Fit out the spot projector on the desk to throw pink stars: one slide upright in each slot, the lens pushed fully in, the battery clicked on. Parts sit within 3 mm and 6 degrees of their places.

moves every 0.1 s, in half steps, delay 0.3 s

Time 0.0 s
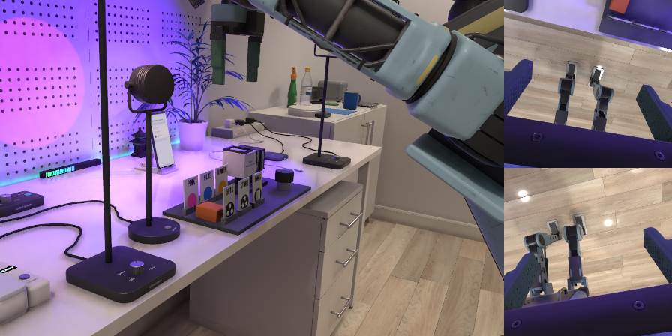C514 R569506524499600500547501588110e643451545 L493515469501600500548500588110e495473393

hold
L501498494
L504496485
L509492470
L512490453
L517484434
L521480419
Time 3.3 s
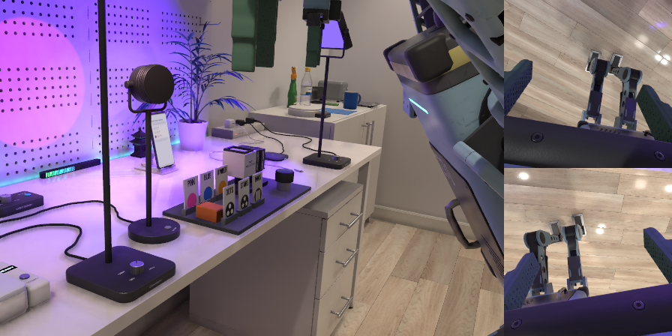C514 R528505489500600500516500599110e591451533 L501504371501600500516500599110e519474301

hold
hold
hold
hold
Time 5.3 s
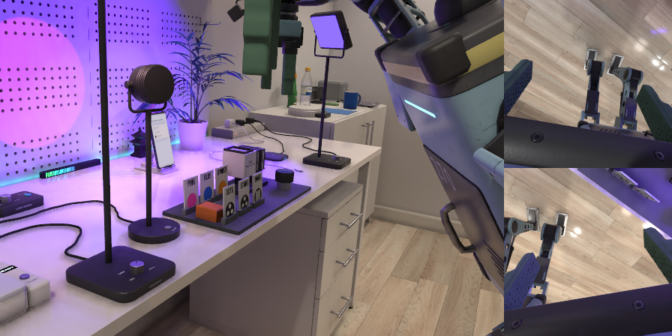C514 R511520485501600499466501594110e568462536 L503504362501600500510500599110e525474293

R473564523498462502500e480560524
R478564526498464502500e486560523
R482560525498466502500e489560520
R484558527500470502500e495556519
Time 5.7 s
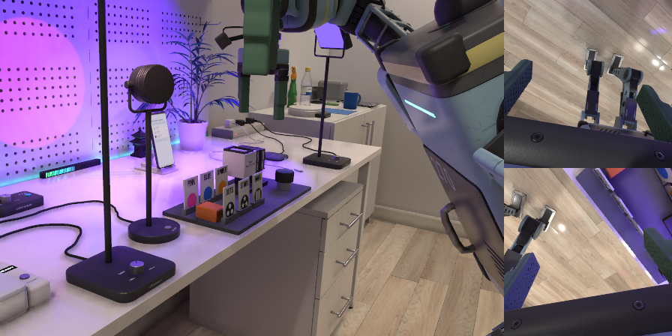C514 R504534490501600498440503580110e561474541 L503504362501600500510500599110e525474293

R489556528500474502500e501548516
R493552528500476502500e502542512
R494546525502478502500e504538511
R497538521502482502500e504536510
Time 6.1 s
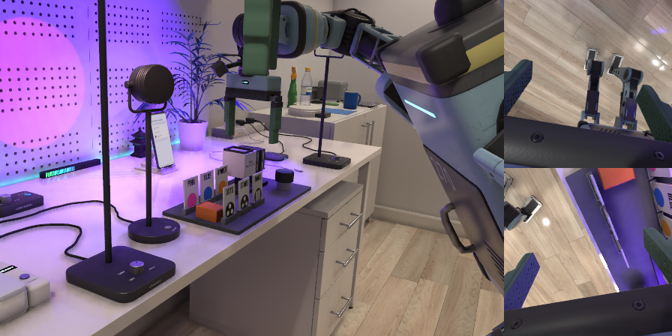C514 R500547496500600498423502563110e558487546 L503504362501600500510500599110e525474293

R499530518502488500500e503530508
R500524514502490500500
R500514510
R501506504500498500500
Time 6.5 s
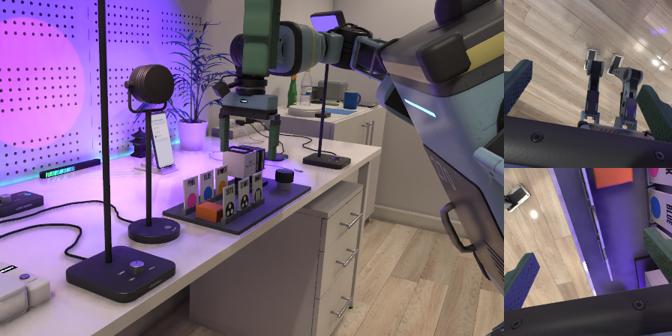C514 R500556501500600499414500551110e559496548 L503504362501600500510500599110e525474293

hold
hold
hold
R498506502500500500460
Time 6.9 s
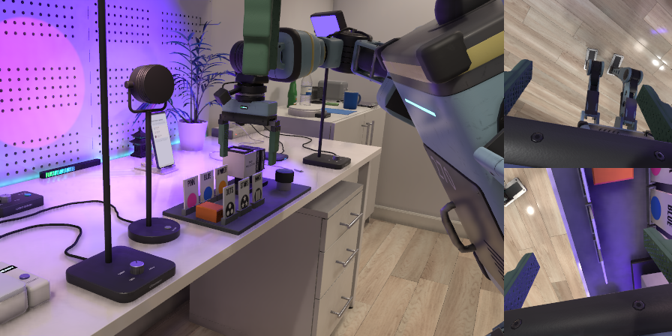C514 R500559503500600500412500548110e560498549 L503504362501600500510500599110e525474293

R499514504500500500460
R499526508500500502460
R499536508500502502460
R499544506500502500460
R499548504500500500460
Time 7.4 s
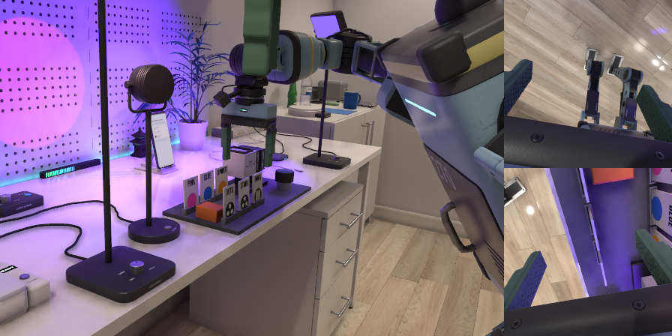C514 R499561503500600500412500548087e560498549 L503504362501600500510500599110e525474293

R498542502
R500532502
R500520500
R500512500e500512502
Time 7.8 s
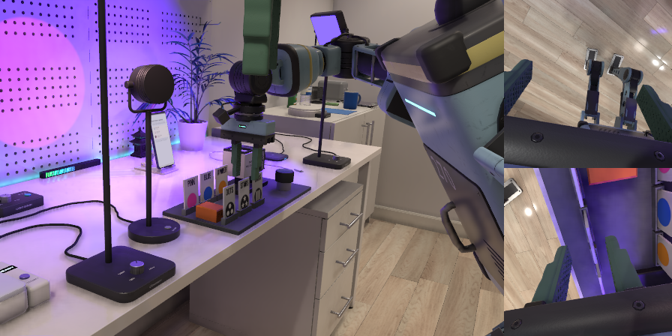C514 R499570505500600500412500548030e559501549 L503504362501600500510500599110e525474293

R500506500
hold
hold
hold
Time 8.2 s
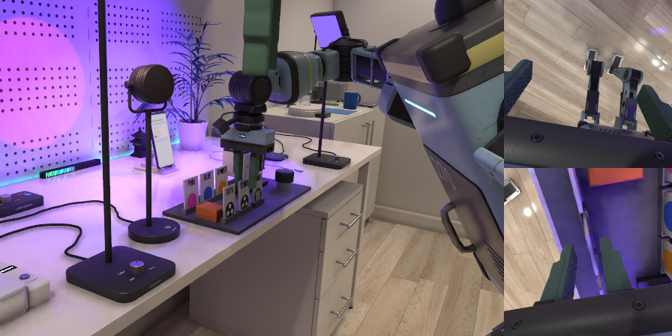C514 R499574505500600500412500548026e559503549 L503504362501600500510500599110e525474293

R500500500500500500474
hold
hold
hold
hold
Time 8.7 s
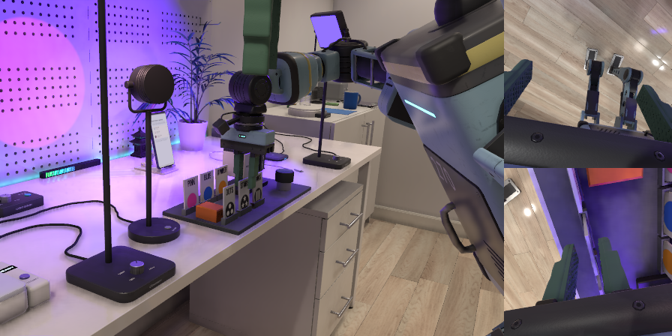C514 R499574505500600500412499548016e559503550 L503504362501600500510500599110e525474293

hold
R500496500
R500490500
R500472500500502500500
R502452500
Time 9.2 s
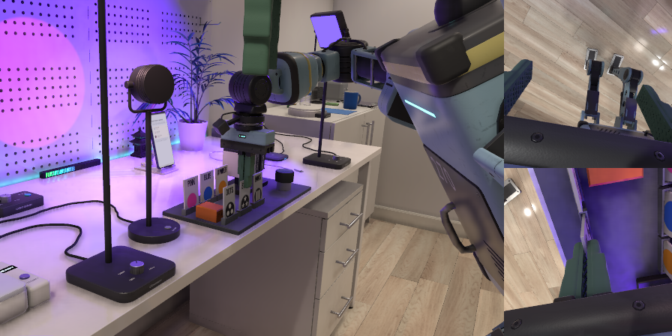C514 R499574505500600500412500548002e559503550 L503504362501600500510500599110e525474293

R502428500
R500408502500502498500
R500406510500508498500
R500416524500520500500
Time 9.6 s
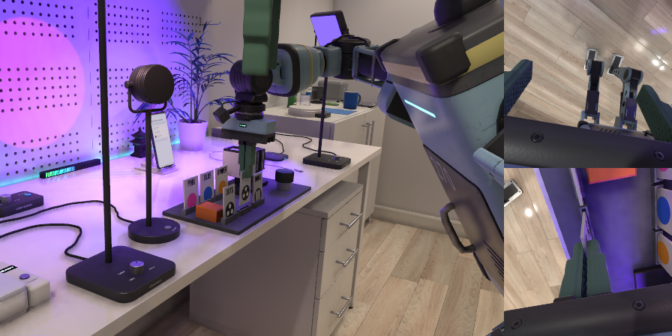C514 R500567505500600500413500549002e560502550 L503504362501600500510500599110e525474293

R499438545500538500500e523494506
R501462565500556500500e528508509
R501480579500568498500e530514511
R499488587502574500500
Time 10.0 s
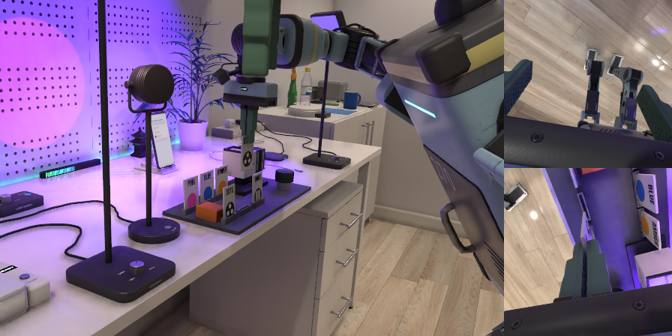C514 R500548509499600500419500558002e563496550 L503504362501600500510500599110e525474293

R499494591502578500500
R499494591500580500500
R499496591500580500500
R499496591502578500500
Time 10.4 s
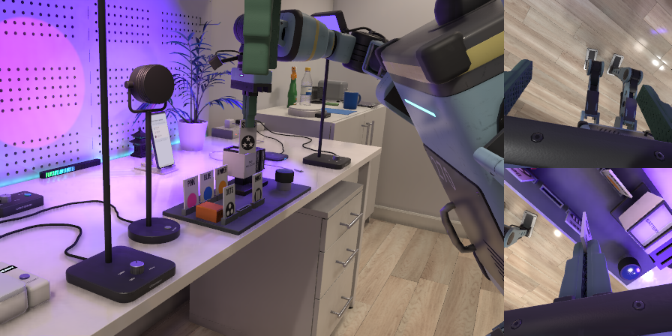C514 R500543526500600500458500591002e570498552 L503504362501600500510500599110e525474293

R501496587502574500500
R499494577500566500500
R500496561500552500500
R499496541502536500500
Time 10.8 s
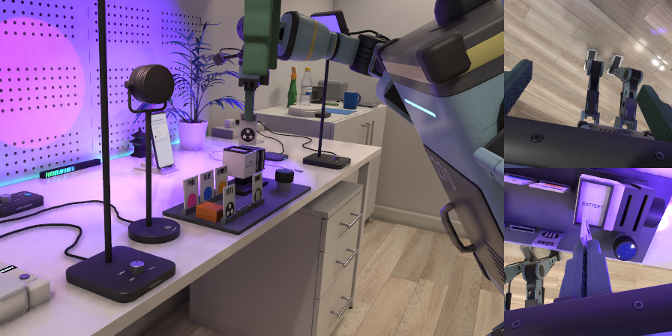C514 R500543545500600499516501599002e574500553 L503504362501600500510500599110e525474293

R500498522502520500500
hold
hold
hold
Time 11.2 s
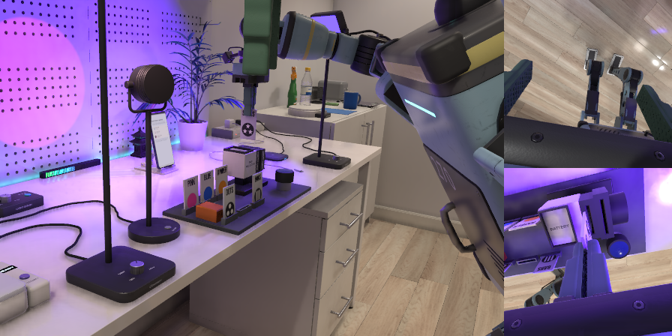C514 R500542557500600500549500587002e575500554 L503504362501600500510500599110e525474293

R500504498
R502512498
R502520498502498502500
R502526498502496502500
R502528498
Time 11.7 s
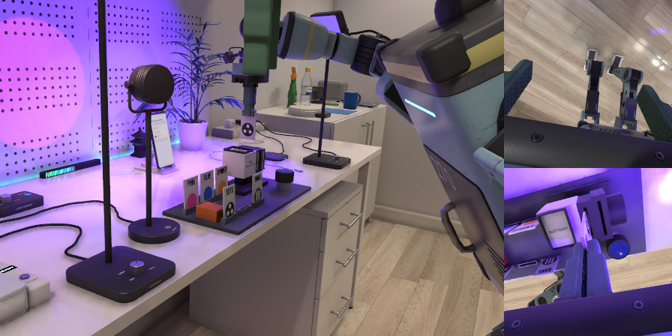C514 R500543557500600500550500586002e575500554 L503504362501600500510500599110e525474293

R502530500
R500534500e503518504
R500540500e502518502
R500546500
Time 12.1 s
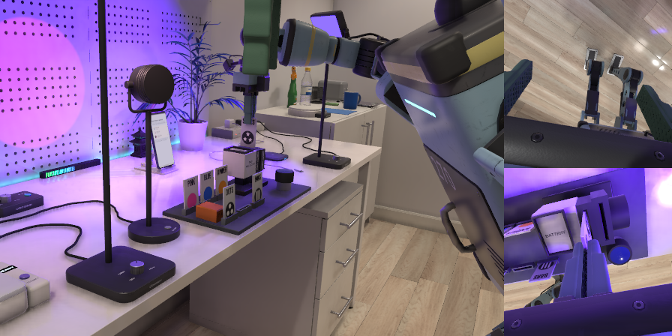C514 R501548557500600501549499587002e576501554 L503504362501600500510500599110e525474293

R500544500
R500538498
R500528498
R500518500
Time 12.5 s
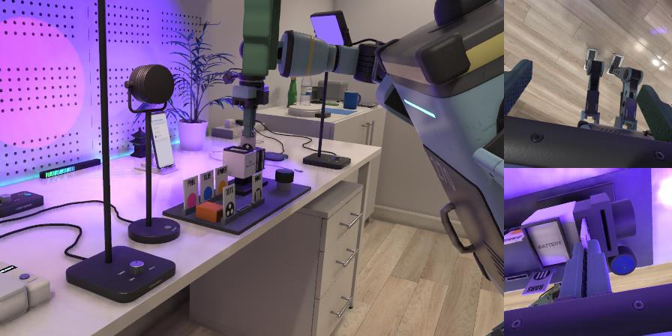C514 R501557557500600501549499587002e577504554 L503504362501600500510500599110e525474293

R500510500
hold
hold
R500502498500500500513
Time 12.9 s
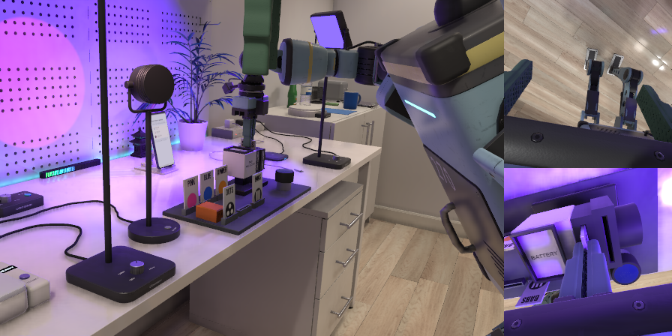C514 R501562557500600501549499587002e577505555 L503504362501600500510500599110e525474293

hold
R500502500
hold
R500498502
R500490500
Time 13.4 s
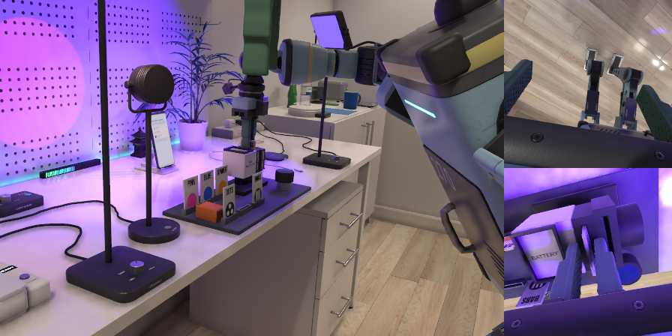C514 R501563557500600501549499587015e577505554 L503504362501600500510500599110e525474293

R500480498
R497466496500498500500
R495456493500492500500
R486454480500478498500
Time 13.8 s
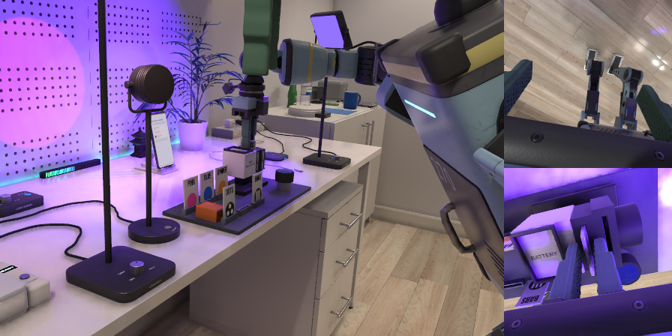C514 R501562557500600501549499587015e577505554 L503504362501600500510500599110e525474293

R480462465500464498500
R471476446500446500500
R462490433500432500500
R459498426500424500500
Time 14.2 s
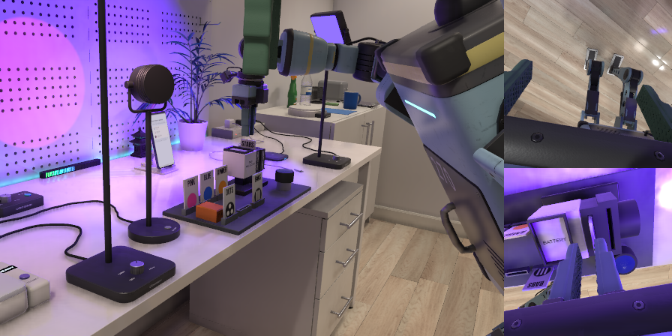C514 R500554555500600501542499591015e575503554 L503504362501600500510500599110e525474293

R456502422500422500500e446484483
R456502422500422500500e444492481
R456500422500422500500
R456500422500422500500
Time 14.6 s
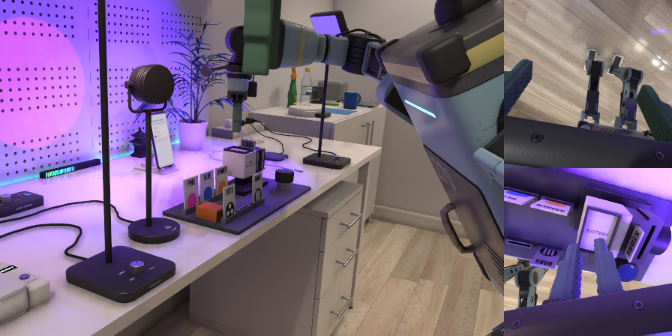C514 R492550542500600501496499600015e567498552 L503504362501600500510500599110e525474293

R459502424500424500500
R462510429498434500500
R465520435498448500500
R468530445500466500500
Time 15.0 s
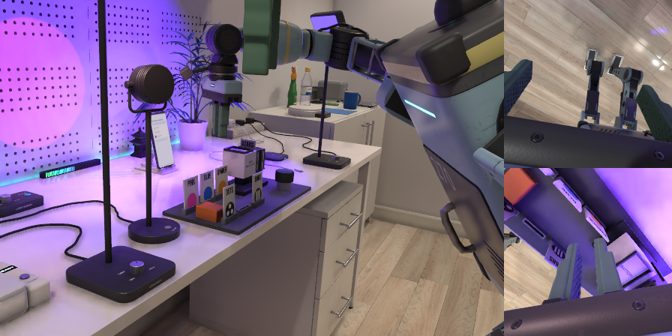C514 R482550525500600501441499581015e555496547 L503504362501600500510500599110e525474293

R474538452500482500500
R479542461
R482538468500498500500
R488528478
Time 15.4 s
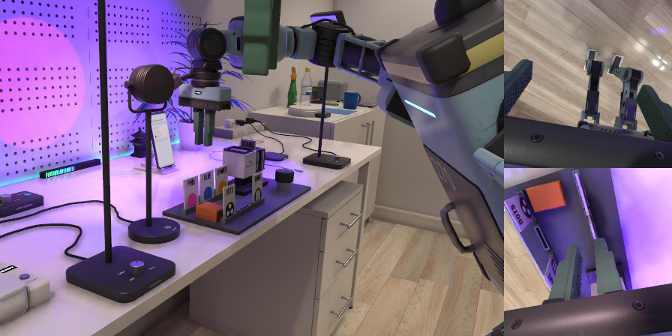C514 R474554511500600500414500551015e544494540 L503504362501600500510500599110e525474293

R494518487e491512495
R497508494
hold
hold
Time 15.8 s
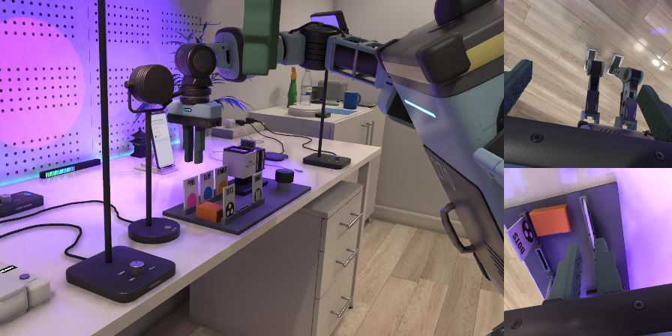C514 R470562504500600501412500548015e538496536 L503504362501600500510500599110e525474293

hold
R500506500498500500511
R500516500
R500528502
R500536502
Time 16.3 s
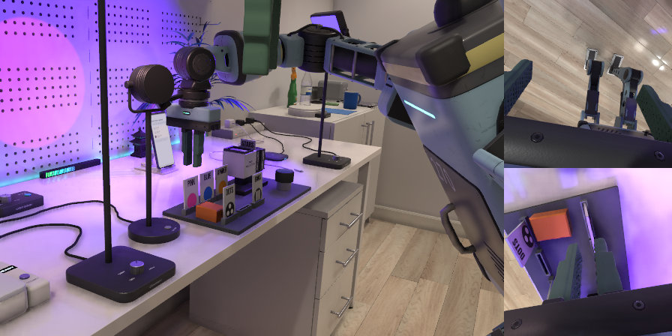C514 R470563503500600501413500549015e537497536 L503504362501600500510500599110e525474293

R500538500
R500534500
R500524500
R500514500
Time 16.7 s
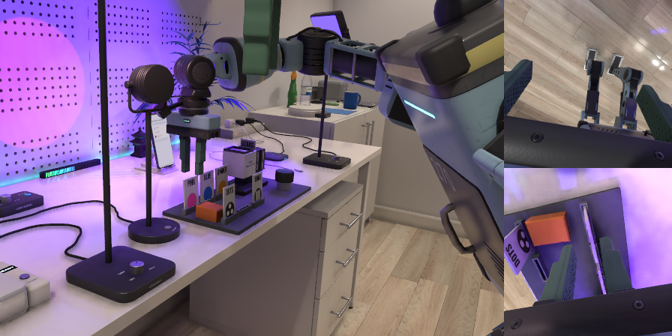C514 R470568503500600500413500549026e537499536 L503504362501600500510500599110e525474293

hold
R500502500
hold
hold
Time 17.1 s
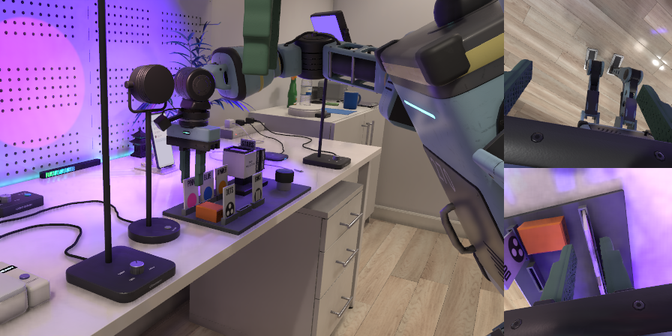C514 R470574503500600500413500549026e536501536 L503504362501600500510500599110e525474293

hold
R500500500500500500474
hold
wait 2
R500498500
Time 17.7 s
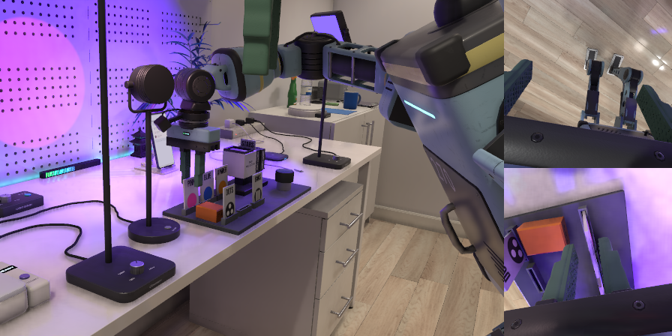C514 R470574503500600500413500549016e536501536 L503504362501600500510500599110e525474293

R500494500
R500484500
R500466500
R500448500
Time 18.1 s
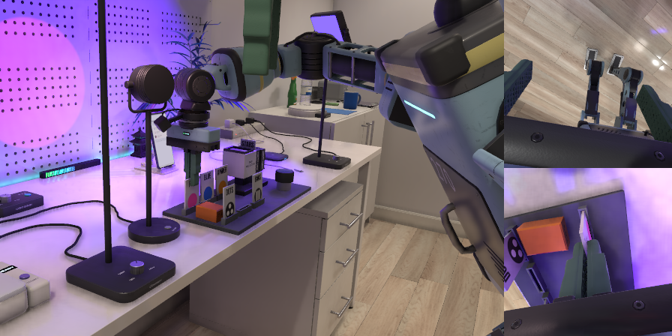C514 R470574503500600500413500549002e536501536 L503504362501600500510500599110e525474293

R500426502e509478503
R502410502
R505406507500506500500
R509410517500514500500
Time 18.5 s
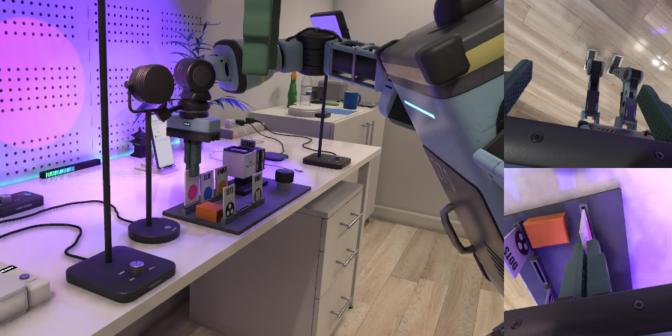C514 R470567503500600500413500549002e537498536 L503504362501600500510500599110e525474293

R518428535500526498500
R529450554500540498500
R539472575502556500500
R548486589502568500500e564512540
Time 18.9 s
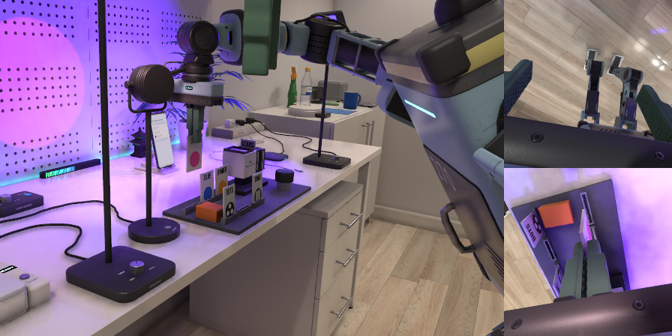C514 R471548505499600499415500553002e540491537 L503504362501600500510500599110e525474293

R551492595500572500500e566522540
R551496597500572500500
R551496597500574498500
R553494597500574498500
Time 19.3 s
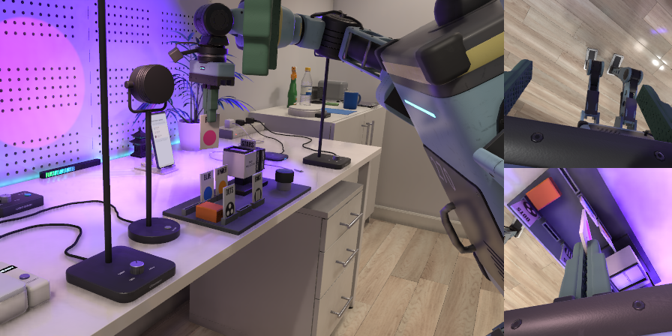C514 R479540520500600500442500581002e551491544 L503504362501600500510500599110e525474293

R553494595500574500500
R551496595500572500500
R545496584500564500500
R536496571502552498500
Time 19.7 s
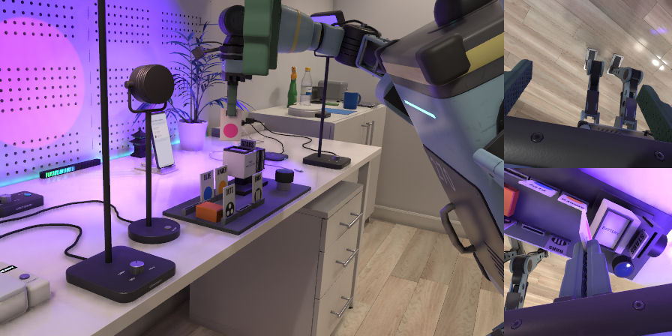C514 R491539541500600499493501600002e565495550 L503504362501600500510500599110e525474293

R526496548502538498500
R517498530500524500500
R509500515
R501500506500502500500
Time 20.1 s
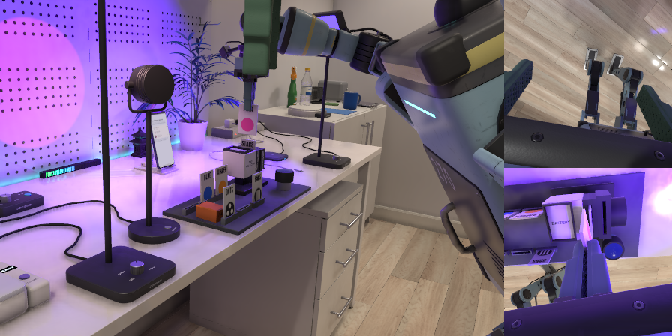C514 R501539558500600499540501592002e575499553 L503504362501600500510500599110e525474293

R498500500502500500500
hold
hold
hold
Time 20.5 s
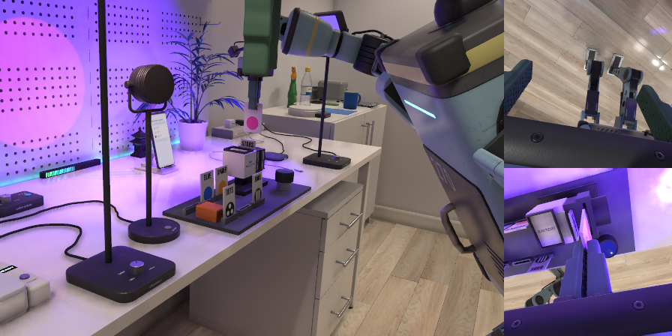C514 R503539563500600499550501587002e577500554 L503504362501600500510500599110e525474293

hold
R500504500
R502510498
R502520498
R502528498500498502500
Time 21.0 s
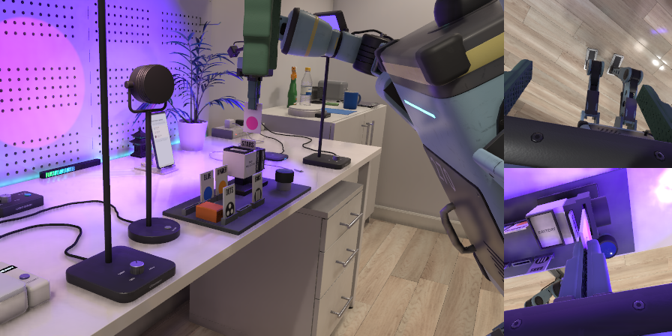C514 R503539563500600500550500587002e577500554 L503504362501600500510500599110e525474293

R504534497
R504534497
R502530498
R500530500
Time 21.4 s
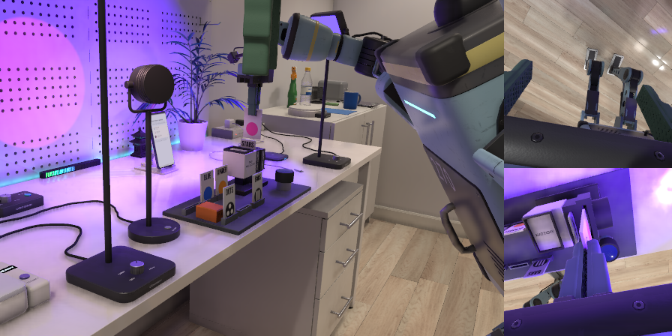C514 R503543562499600500549500587002e578501554 L503504362501600500510500599110e525474293

R500536500
R500544500
R500546500
R500542500
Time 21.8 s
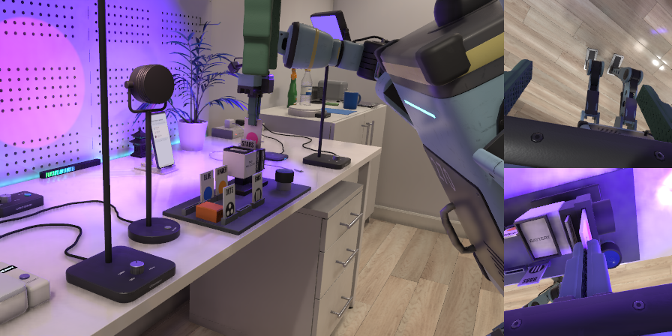C514 R504550562499600500549500587002e579503555 L503504362501600500510500599110e525474293

R500536498
R500528498
R500516500
R500508500
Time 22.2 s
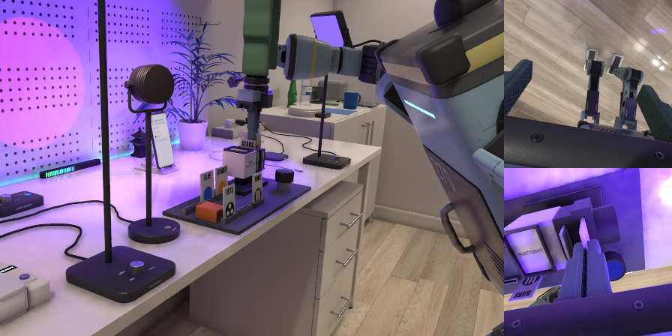C514 R504559562499600500549500587002e580505555 L503504362501600500510500599110e525474293

hold
hold
hold
R500502500500500500513
hold
